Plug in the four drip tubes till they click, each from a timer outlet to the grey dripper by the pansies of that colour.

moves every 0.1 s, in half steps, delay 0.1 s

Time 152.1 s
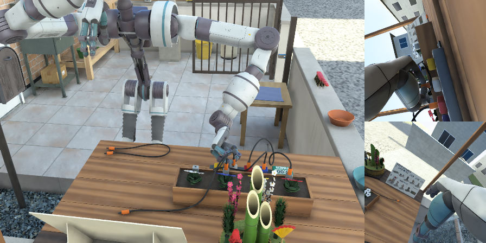C530 R427588549500600500481500402119t521486652i530630654m506630655e327580593 L554704531559524423575521563000t523458633i527430635m509444579e602616649

L500518500494500506500t506476487i505522486
L500522500494500506500t507474485i506525484
L503526499494500508500t508471483i506527482
L501528498494500508500t507472483i506527481
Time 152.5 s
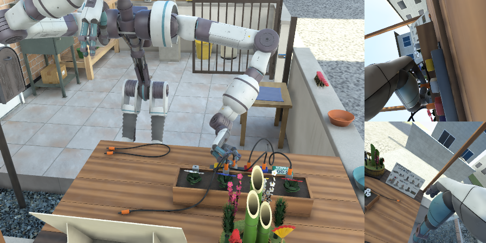C530 R426588550500600500481500402119t521486652i530630654m506630655e327580593 L554706531558523422574527562000t521458633i527431635m509444579e602619648

L501530498494500506500
L503526499498500504500
hold
hold
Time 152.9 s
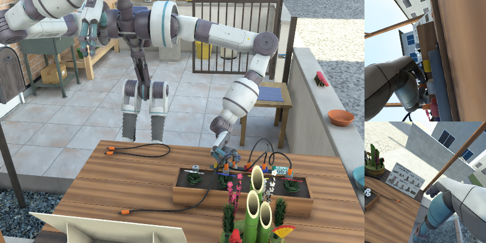C530 R426588550500600500481500402119t521486652i530630654m506630655e327580593 L554708531556523421572533561000t516456632i528431635m509444579e601622648

hold
L501512498505500496500t511477487i505524483
L501508498507500490500t510481490i504521487m500499499
L501504498508500489500t509484492i503518489
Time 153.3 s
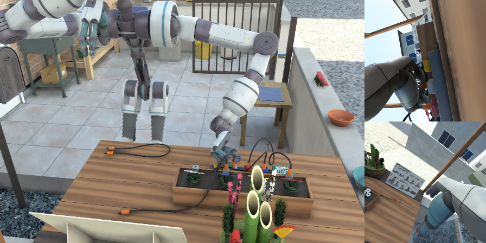C530 R426588550500600500481500402119t521486652i530630654m506630655e327580593 L554708531557524421573530561000t517456632i528431635m509444579e601622648

L501500498510500490500t509487494i503515492
L501498498511500488500t508489495i502513493
L501496498508500489500t507489495i503512493
L501496498506500494500t505489495i502511494
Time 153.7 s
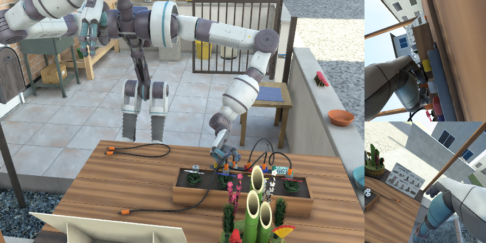C530 R427588549500600500481500402119t521486652i530630654m506630655e327580593 L554707531559524423575519563000t520458632i528431635m509444578e602619648

Lt505489496i501512494m500501501
Lt504490496i500511495
Li501512494
Li501511494
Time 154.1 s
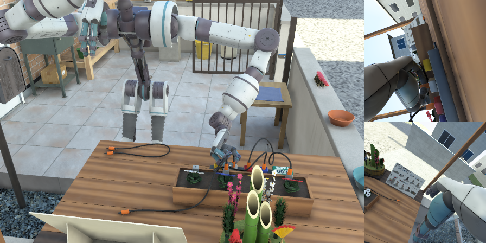C530 R427588549500600500481500402119t521486652i530630654m506630655e327580593 L554707531559525423575517564000t521459633i528431636m509444579e602618648

hold
Lt504490496i501508495m500500501
Lt503498499i499499498m500501506
L499498502t503507501i498488499m500501511
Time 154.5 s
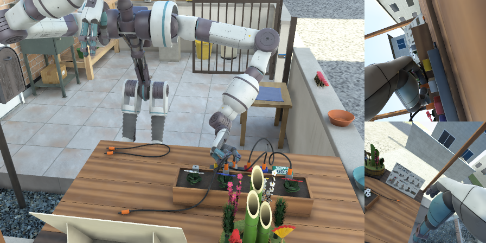C530 R427588549500600500481500402119t521486652i530630654m506630655e327580593 L554707531559524423575517564001t521459633i527431635m509445580e602618648

Lt503509500i498485500m499499509
Lt501509500i498486500m499500507
Lt500504500i499494500m500500504
hold
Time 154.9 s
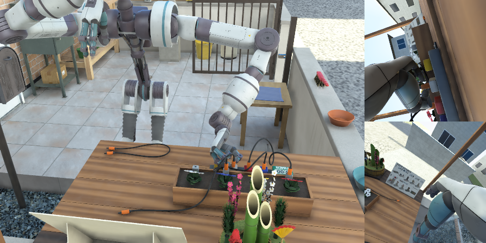C530 R427588549500600500481500402119t521486652i530630654m506630655e327580593 L554707531559524423575517564018t524468633i525415635m508445591e602618648

hold
L484486517502504501500
L467468532504506505500
L446448546508506511500
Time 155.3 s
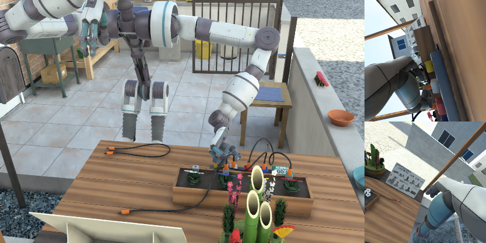C530 R427588549500600500481500402119t521486652i530630654m506630655e327580593 L552705533558526422576517562018t524468633i525415635m509445592e602616649

L427436551508506518500
L410434540508502527500
L402438522506498535500
L395444500505492541500
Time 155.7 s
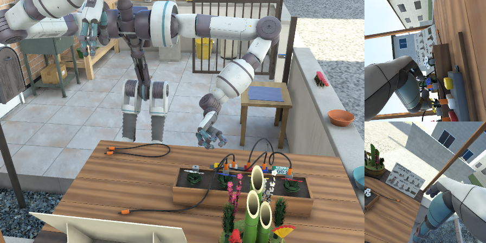C530 R427588549500600500481500402119t521486652i530630654m506630655e327580593 L535692543550539423574526562018t524468633i525415635m509445592e603605650

L393454483502490547500
L396466465503488549500
L400476453505486550500e475602457
L405484444506484548500e466606445
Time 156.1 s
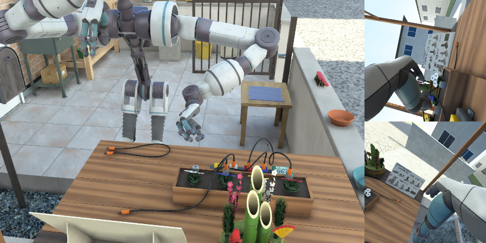C530 R427588549500600500481500402119t521486652i530630654m506630655e327580593 L512684539539558429556546569018t524468633i525415635m509445592e602617647

L408492439507484549500
L412502435510484549500
L415508429513484548500
L415516425517486545500
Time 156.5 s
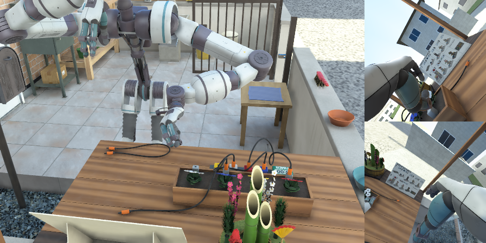C530 R427588549500600500481500402119t521486652i530630654m506630655e327580593 L492684526523575438528556578018t524468633i525415635m509445592e592640634

L417522421521486545500e422584431
L421530419524484545500e417574430
L424538418526484541500e413568433
L426550422527484539500e412562439
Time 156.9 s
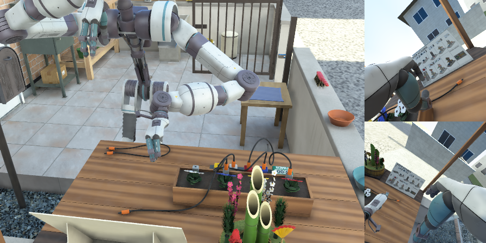C530 R427588549500600500481500402119t521486652i530630654m506630655e327580593 L473690510502589454500546589018t524468633i525415635m509445593e574659619

L430558424529484538500e411554445
L435568426530484537500e411546450
L440580434532484533500
L451586447528486524500
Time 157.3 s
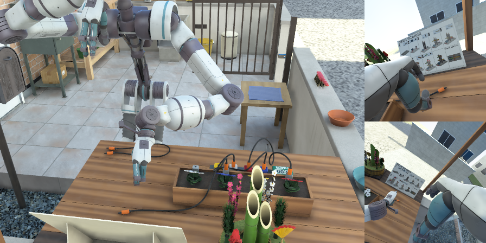C530 R427588549500600500481500402119t521486652i530630654m506630655e327580593 L456703495480595475480521596018t524468633i525415635m509445593e555671607

L463582460523488517500
L477568476515490510500
L486550488510494503500e471512491
L496530495e488502493
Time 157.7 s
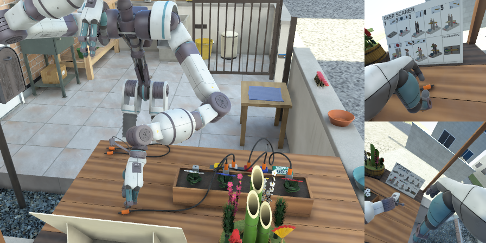C530 R427588549500600500481500402119t521486652i530630654m506630655e327580593 L447719488470595489471502596018t524468633i525415635m509445593e539678601

hold
L504506500
hold
hold
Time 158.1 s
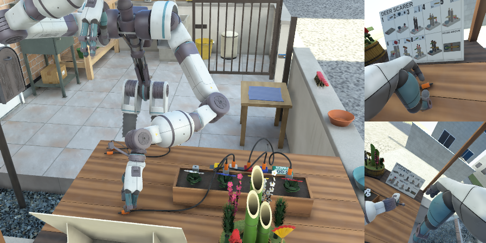C530 R427588549500600500481500402119t521486652i530630654m506630655e327580593 L447721487471595490470501596018t524468633i525415635m509445593e538679600

hold
L501500498
L502502496
L503506495
L504508493
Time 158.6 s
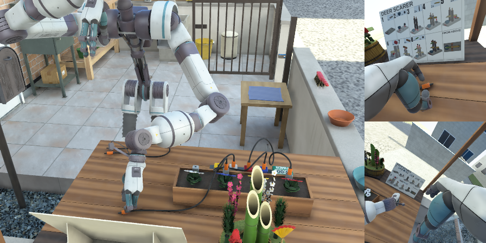C530 R427588549500600500481500402119t521486652i530630654m506630655e327580593 L447722487471595490470501596018t524468633i525415635m509445593e538679600

L504508493
L504506493
L506506494
L506506494
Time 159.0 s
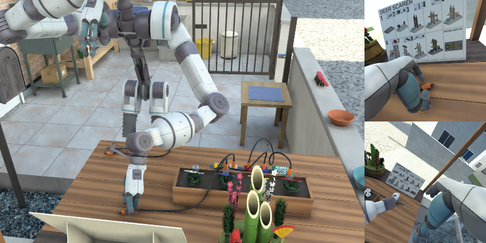C530 R427588549500600500481500402119t521486652i530630654m506630655e327580593 L448723485471595490470501596018t524468633i525415635m509445593e537679600

L504508493
L504508493
L504508493
L503508495502500501500
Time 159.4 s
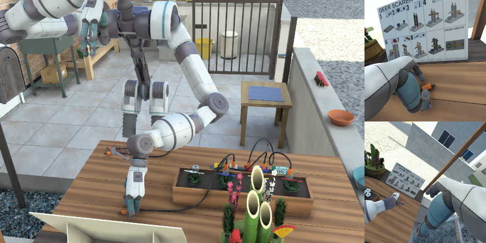C530 R427588549500600500481500402119t521486652i530630654m506630655e327580593 L449725484471595490470501596018t524468633i525415635m509445593e537679600

L501510498
L500510500
L500510500
L500510500
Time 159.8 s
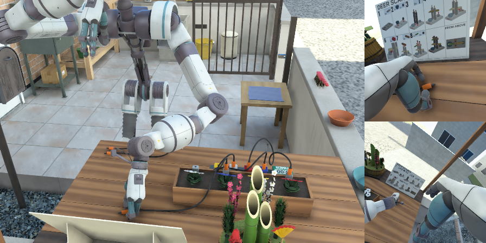C530 R427588549500600500481500402119t521486652i530630654m506630655e327580593 L449727484471595491470500596018t524468633i525415635m509445593e536679600

L500510500
L500512500
L500510500
L500500500
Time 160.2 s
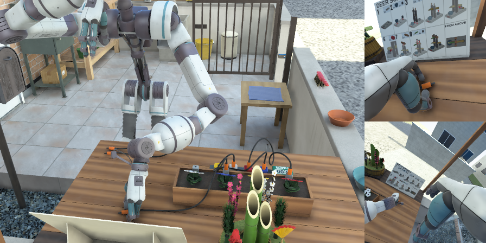C530 R427588549500600500481500402119t521486652i530630654m506630655e327580593 L449729483470595490471500596018t524468633i525415635m509445593e536680600

hold
hold
hold
hold
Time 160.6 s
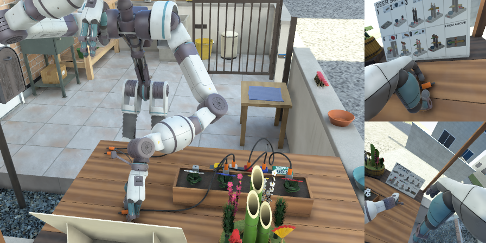C530 R427588549500600500481500402119t521486652i530630654m506630655e327580593 L449729483471595491470500596018t524468633i525415635m509445593e536680600

hold
L500502500t500498500i500501500
L500506500t500495500i501504500
hold
Li501504500
Li500504500
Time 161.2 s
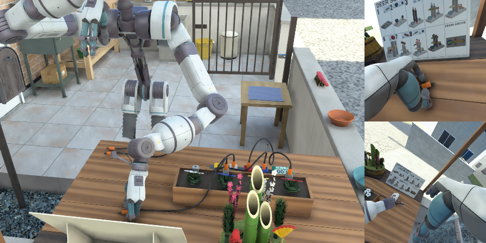C530 R427588549500600500481500402119t521486652i530630654m506630655e327580593 L449729484470595491470500596012t525465633i526419635m509445593e536680601

Li500504501
Lt499498501i500504501
Lt499497500i500505500
Li501505500
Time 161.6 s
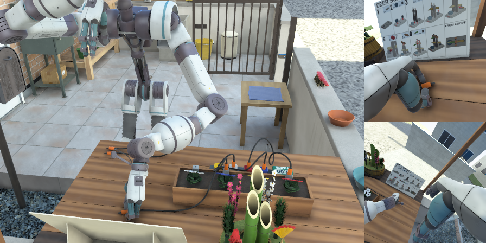C530 R427588549500600500481500402119t521486652i530630654m506630655e327580593 L449729484470595491470500596008t525463633i526424636m509445593e536680601

Lt500497500i501505500
Lt500497501i501505500
Lt500497501i500502500
Lt500498499i500503498m500500499
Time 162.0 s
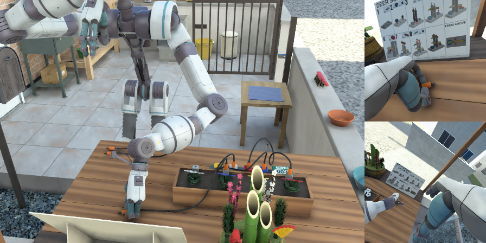C530 R427588549500600500481500402119t521486652i530630654m506630655e327580593 L449729484471595490470500596003t525460633i527429636m509445593e536680601

Lt500493496i501507495m500501496
Lt501489495i502511493
Lt501490496i502510495m500500496
Lt501489496i502511495m500500496
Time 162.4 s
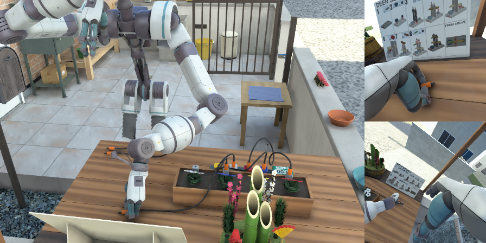C530 R427588549500600500481500402119t521486652i530630654m506630655e327580593 L449729484471595491470500596000t524459632i527430634m509446589e536680601

Lm500500496
L502488501501504494500m500500496
L506464501502512488500m500500496
L515436506502520479500
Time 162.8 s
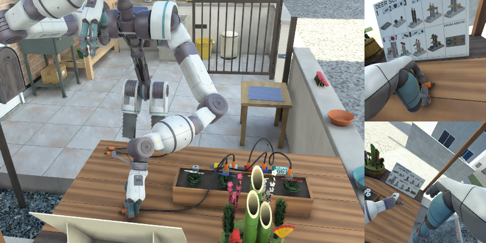C530 R427588549500600500481500402119t521486652i530630654m506630655e327580593 L450727484473596492473501596000t524459632i527430635m509446584e536680600

L528420515504528468500t502490496i502510495m500500497
L538418523504534463500t501491497i501509496m500499497e545432472
L546424525503536461500t502490496i502510495
L551436527501536460500t501489495i502511494m500499498
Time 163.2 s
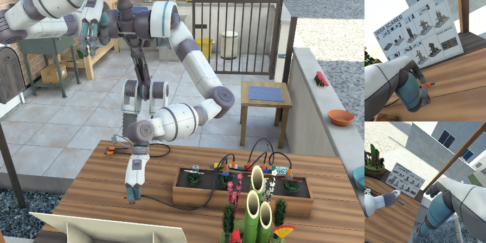C530 R427588549500600500481500402119t521486652i530630654m506630655e327580593 L457711487495600496494504600001t524459632i527430635m509445580e542669595

L552444530498536461500m500499499
L554450534494536460500
L556454535491538461500
L558458536490536463500
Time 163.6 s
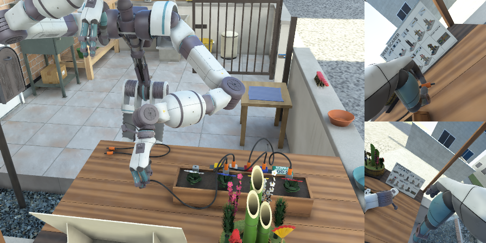C530 R427588549500600500481500402119t521486652i530630654m506630655e327580593 L470699494523597489522506597001t524459632i527430635m509444578e553658595

L558462536488536464500
L560468537484536466500
L562472538481534467500t502491496i502509495e571450550
L562476538480534469500t502489496i502510495
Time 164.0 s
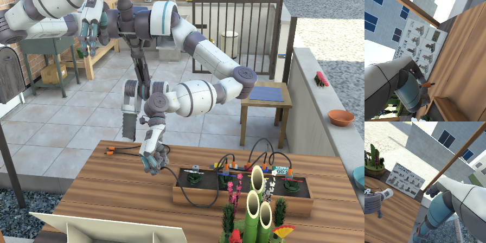C530 R427588549500600500481500402119t521486652i530630654m506630655e327580593 L483691500542585469549507587001t524459632i527430635m509444578e568648602

L562478538478534470500t501493498i501507497
L562484538475534471500t501492497i501508496
L563488539474536472500t501493497i501507496
L563494539473536474500t502492496i502508495
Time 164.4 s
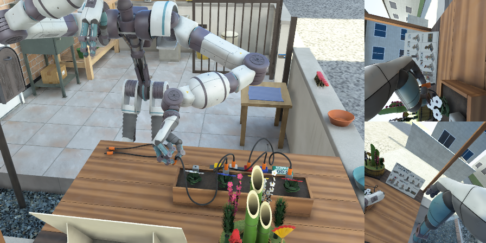C530 R427588549500600500481500402119t521486652i530630654m506630655e327580593 L497685507548566443571508570001t524459633i527430636m509444578e583638616

L562500538469534477500t502490496i502510495
L556508535469534481500t502489495i502511494
L551516532472532485500
L539522525477526488500
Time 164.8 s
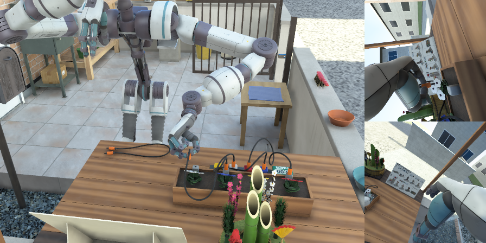C530 R427588549500600500481500402119t521486652i530630654m506630655e327580593 L509684514540543419588508547001t524459632i527431635m509444578e596625634

L525524516482518491500
L514518508489510494500t502491496i502509495
L505508503495504497500t501494498i501506497
L503502499t501496499i501504498
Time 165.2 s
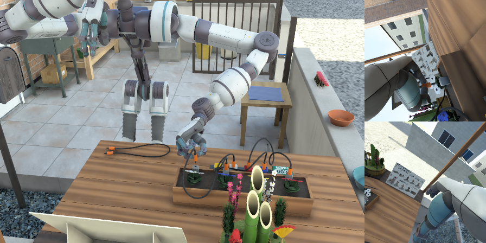C530 R427588549500600500481500402119t521486652i530630654m506630655e327580593 L514688517532531410593507535001t524459632i527430635m509444578e599621641

hold
Lt501495498
L500500500
hold
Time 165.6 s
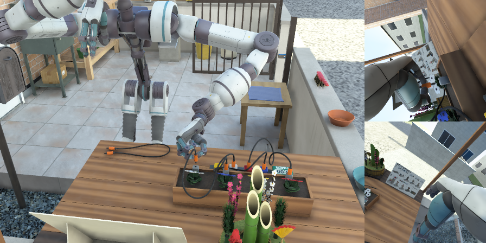C530 R427588549500600500481500402119t521486652i530630654m506630655e327580593 L514688517532531410593507535002t524459633i527430635m509444578e599621641

L500504500499500502500
L501510498498502504500
L501512498497502505500
L501512498495500504500
